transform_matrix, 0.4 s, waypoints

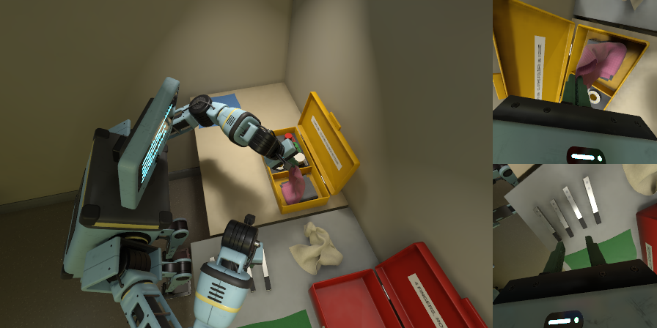R 420 -321 1002, -1 1 -100, 96 -27 -1, 40. L 689 -15 1016, 63 1 -78, -78 -2 -63, 2. Base. Camera 399 -551 1793, 12 59 -80, 97 -23 -3
right matrix: 0.268 0.963 -0.007 0.420 0.963 -0.268 0.008 -0.321 0.006 -0.009 -1.000 1.002; gripper: 0.040
left matrix: 0.024 -0.777 0.629 0.689 -1.000 -0.019 0.014 -0.015 0.001 -0.629 -0.777 1.016; gripper: 0.002
base: 0.000 0.000 0.000

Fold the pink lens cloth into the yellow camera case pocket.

right matrix: 0.268 0.963 -0.007 0.420 0.963 -0.268 0.009 -0.321 0.006 -0.009 -1.000 1.002
left matrix: 0.023 -0.762 0.647 0.709 -1.000 -0.018 0.015 -0.015 0.001 -0.647 -0.763 0.995; gripper: 0.000
